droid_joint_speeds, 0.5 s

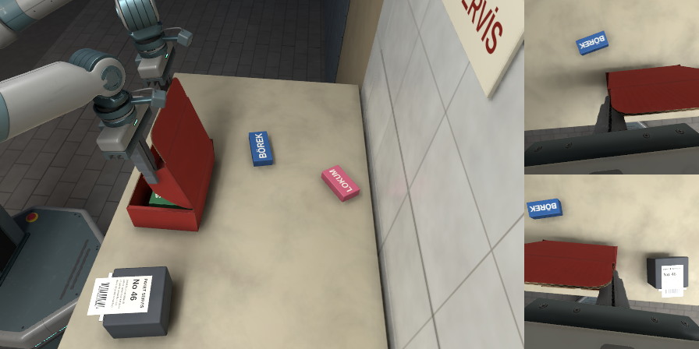R joints 123 24 -113 92 -69 77 65, 657 -107 185, 16 0 -99, -5 -100 -1, 2. L joints 115 26 -101 92 104 -85 67, 658 113 186, 16 0 -99, 5 -100 1, 2. Torso joints 535. Base. Camera 934 -628 815, -5 66 -75, 100 9 1

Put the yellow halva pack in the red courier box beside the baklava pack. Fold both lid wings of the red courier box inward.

[0.11, 0.07, -0.21, 0.80, -1.00, -0.30, 0.97, 0.97, 0.02, 0.13, -0.15, 0.80, -0.87, 0.20, 0.78, 0.97, 0.000, 0.000, 0.000, 0.000]
